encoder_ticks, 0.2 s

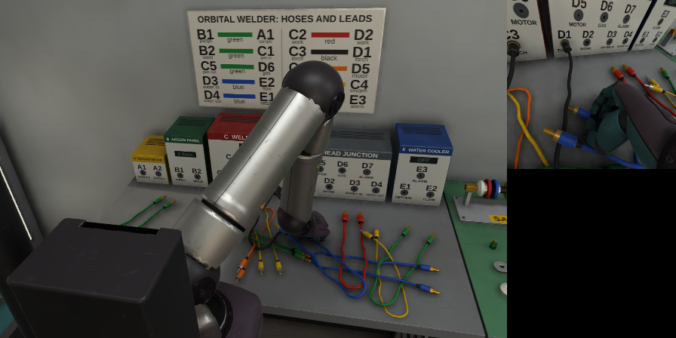R joints 37 54 16 116 1 -31 17, 531 -134 -4, 28 31 -91, 74 -67 0, 0, tips 18 35 106, 19 56 107, 6 44 74, -10 40 66, -21 39 60. Torso joints 693. Base. Camera -348 -221 761, 83 20 -53, 21 -98 -5
2469,2664,2234,3373,2056,1692,2246,0,18,35,106,19,56,107,6,44,74,-10,40,66,-21,39,60,693,0,0,2048

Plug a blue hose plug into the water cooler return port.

2469,2662,2235,3375,2057,1692,2246,0,18,39,104,20,53,106,6,44,71,-10,40,64,-20,39,57,693,0,0,2048
